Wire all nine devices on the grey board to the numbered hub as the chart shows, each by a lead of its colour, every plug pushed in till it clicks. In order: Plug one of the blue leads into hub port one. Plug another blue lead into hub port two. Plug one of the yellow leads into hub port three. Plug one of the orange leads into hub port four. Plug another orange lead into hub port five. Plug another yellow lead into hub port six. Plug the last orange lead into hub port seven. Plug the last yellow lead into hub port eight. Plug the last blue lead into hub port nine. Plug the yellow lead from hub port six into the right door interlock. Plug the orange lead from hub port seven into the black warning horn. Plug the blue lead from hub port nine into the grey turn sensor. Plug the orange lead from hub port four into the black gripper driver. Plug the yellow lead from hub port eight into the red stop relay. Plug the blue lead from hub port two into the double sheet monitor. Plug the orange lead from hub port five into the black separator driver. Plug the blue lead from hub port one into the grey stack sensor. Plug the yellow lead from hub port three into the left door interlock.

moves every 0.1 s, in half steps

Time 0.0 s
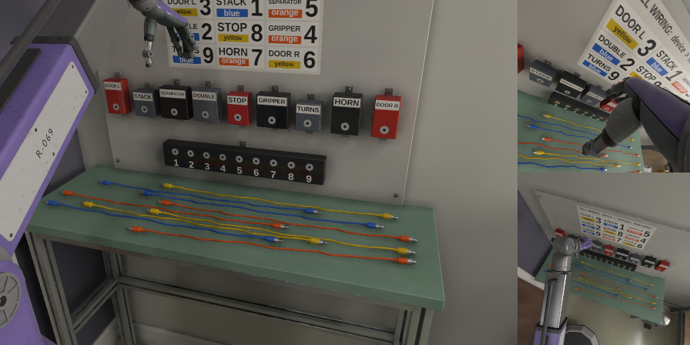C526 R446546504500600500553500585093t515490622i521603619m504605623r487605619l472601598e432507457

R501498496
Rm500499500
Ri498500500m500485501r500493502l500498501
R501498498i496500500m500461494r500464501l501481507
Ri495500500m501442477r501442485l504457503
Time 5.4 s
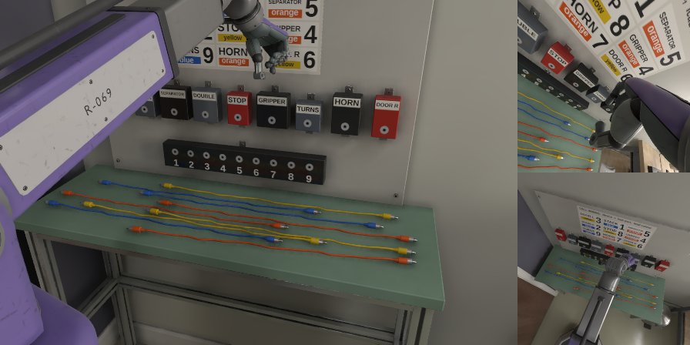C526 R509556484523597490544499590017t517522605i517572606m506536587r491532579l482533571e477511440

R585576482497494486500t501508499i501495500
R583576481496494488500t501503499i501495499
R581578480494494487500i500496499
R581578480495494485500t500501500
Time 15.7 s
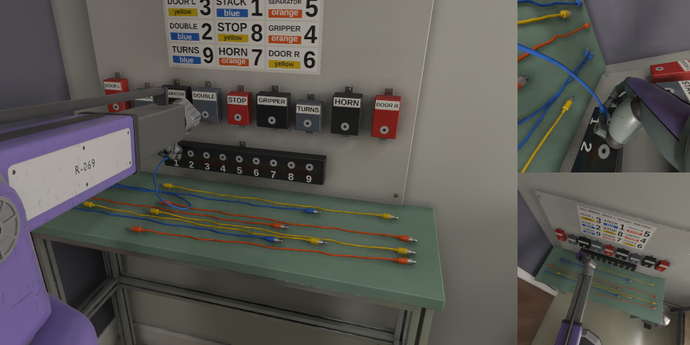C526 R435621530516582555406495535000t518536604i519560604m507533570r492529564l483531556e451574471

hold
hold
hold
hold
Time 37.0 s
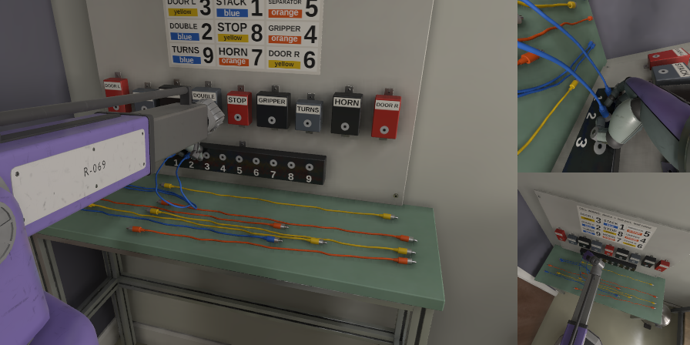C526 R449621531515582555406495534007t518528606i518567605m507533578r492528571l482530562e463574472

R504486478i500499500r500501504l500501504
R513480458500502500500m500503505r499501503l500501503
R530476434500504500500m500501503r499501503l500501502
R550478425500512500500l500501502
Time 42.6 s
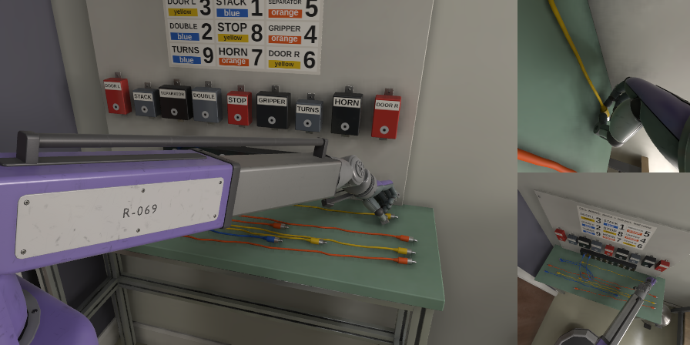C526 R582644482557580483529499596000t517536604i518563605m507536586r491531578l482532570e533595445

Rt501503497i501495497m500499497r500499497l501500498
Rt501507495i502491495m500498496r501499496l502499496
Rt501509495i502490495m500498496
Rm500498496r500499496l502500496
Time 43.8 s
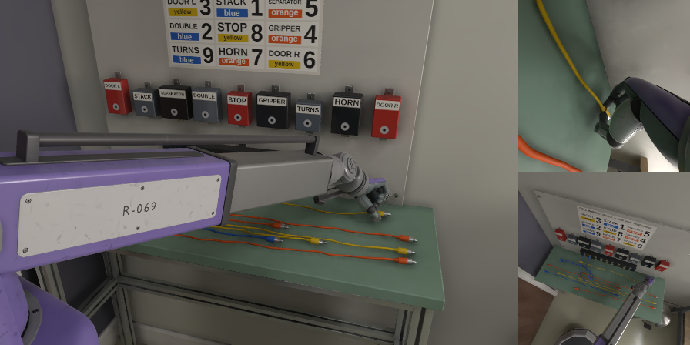C526 R575643483557580483529500596000t517537604i519560604m507532573r492528567l483530558e526593445

R390496510t501504498i500496499m500500497l500501499
R388498509t501505497i500495498m500501498
R387496513500496500500t501507496i501494497r500501498
R390488516500488500500t501508496i501493496r500501498
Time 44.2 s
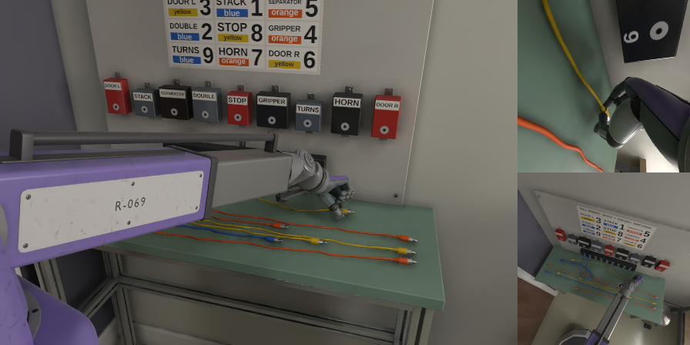C526 R552642486558580484528499596000t518537604i519560604m507532570r492528565l483531557e506592446

R403462510499476502500t502509495i502492495
R419436501501466503500t501508496i501493496
R433416497501462503500t502509495i502492496
R441410500501460503500i501491495
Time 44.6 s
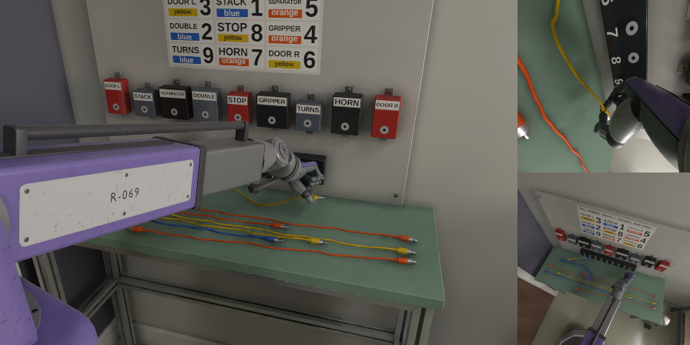C526 R534631488560580496507500600000t518537604i519560604m507533570r492529564l483531556e494582440

R444408503501460503500t502510494i502491495
R442408503501460503500
R434412500501460503500
R427420497501460503500
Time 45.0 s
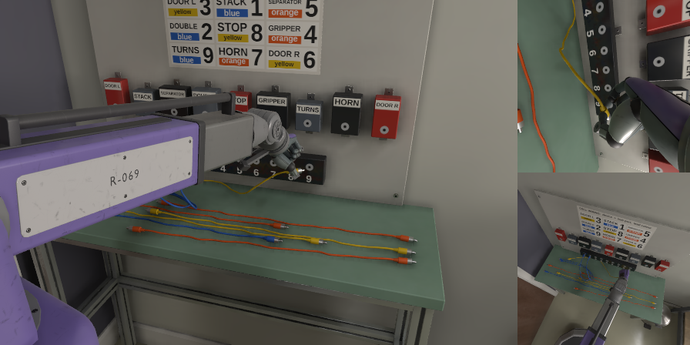C526 R521613489558581513479499598000t518537604i519560604m507533570r492529564l483531556e489567434

R416430498501458503500
R407440499501458503500
R401454505503458503500
R395468509502460505500
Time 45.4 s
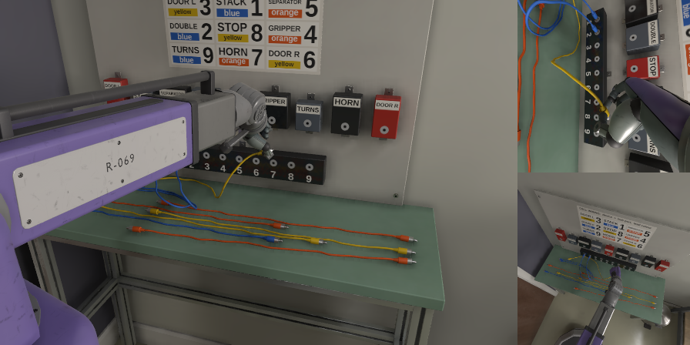C526 R502601490551581529452499588000t518537604i519560604m507533570r492529564l483531556e481557430

R393482515501460504500
R393494519501460503500
R395506526501458503500
R395516533501458503500
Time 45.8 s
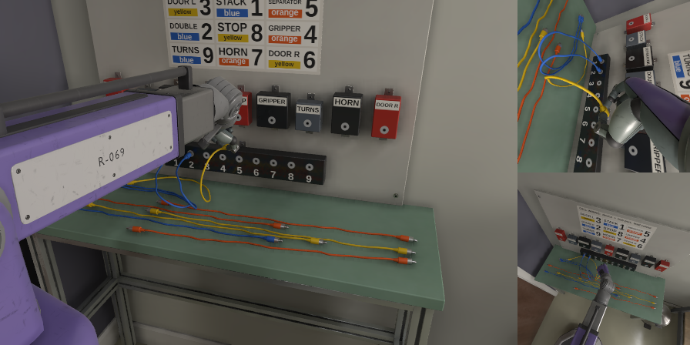C526 R479600494540582542430498571000t518537604i519560604m507533570r492529564l483531556e472556432

R409532542501458504500
R422546551501458504500
R444560563503460503500
R464564572503462503500
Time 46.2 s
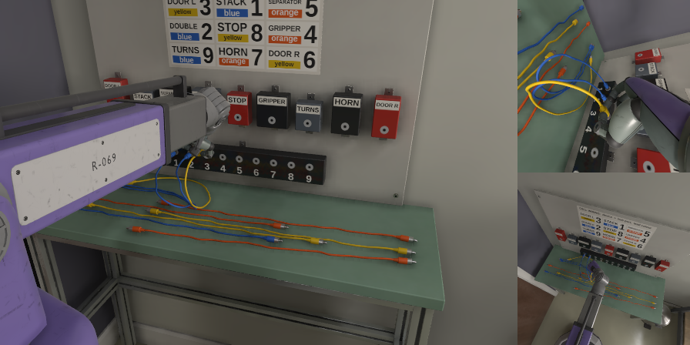C526 R462609505526582551413497549000t518537604i519560604m507533570r492529564l483531556e467564445

R482558574501470503500
R495544568501480503500
R502530554
R503518539
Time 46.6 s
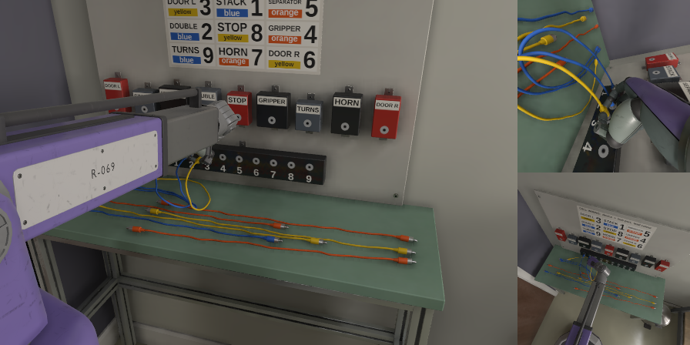C526 R459620519516582555406496535000t518537604i519560604m507533570r492529564l483531556e471573461

R504506518
R502500505t501507497i500494497m500500499r500500498
Rt501504498i500497498
hold
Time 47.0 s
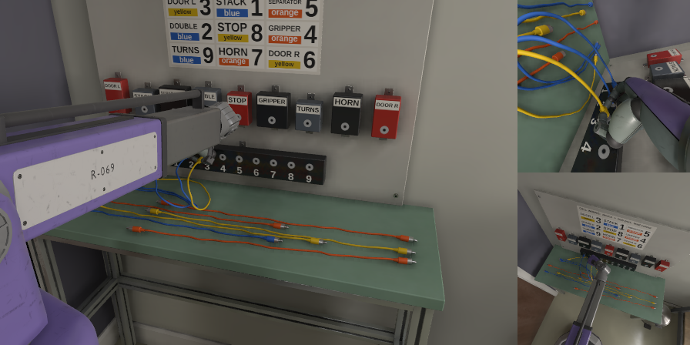C526 R459621522516582555406495535000t518537604i519560604m507533570r492529564l483531556e471574464

hold
Rr499500499
R503498499t501506497i501494497m500500501
R506498502t501507497i501493497
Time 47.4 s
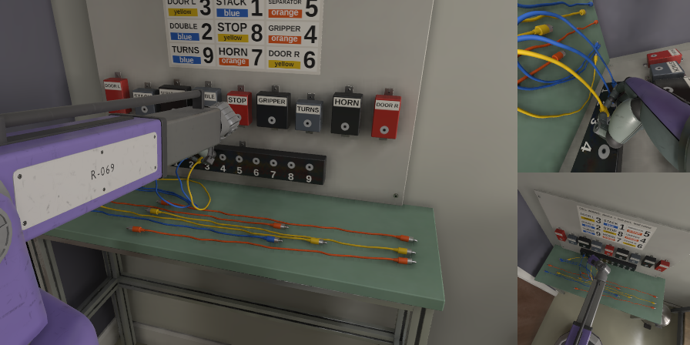C526 R459621522516582555406495535000t519537604i519560604m507533570r492529564l483531556e471574464

R508498507
R507496509t500507496m500500499
R506496508
R504496508
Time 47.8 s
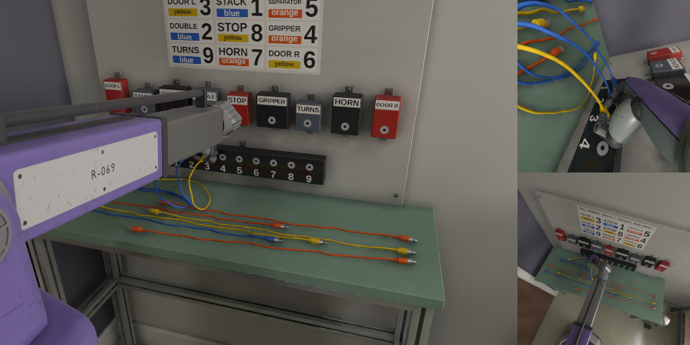C526 R460621524516582555406495535000t518537604i519560604m507533570r492529564l483531556e472574466

R504498508
Rt501509495i502492496
Rt501511494i502491495
R502498501t501512493i502489494
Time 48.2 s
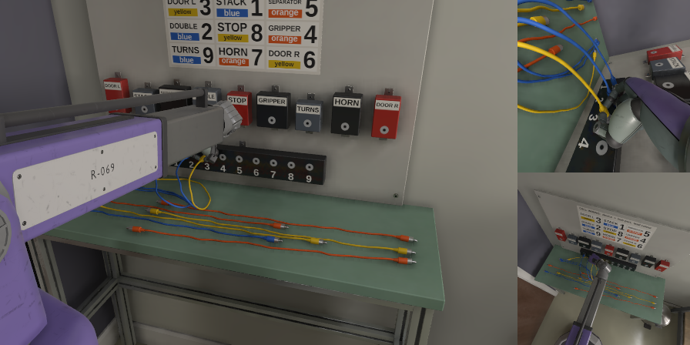C526 R461621525516582555406495535000t519536604i519560603m507532570r492529564l483531556e473574467

Rt501514492i502488493
Rt501516491i502487492
Rt501516490
Ri500487492
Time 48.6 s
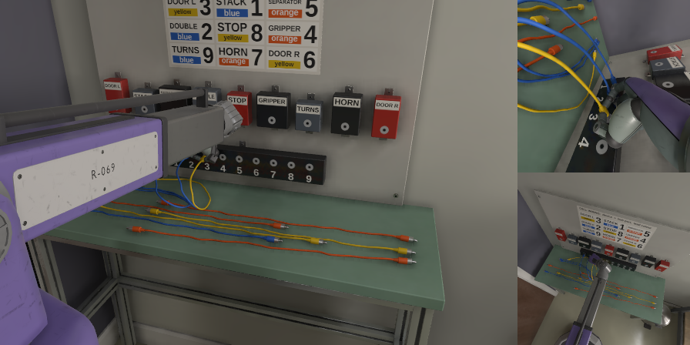C526 R461621525516582555406495535000t519537604i520559603m507532570r492529564l483531556e473574467

hold
Rt501519488i502485490
R502498505t502520486i504484489
R503498510t502521486
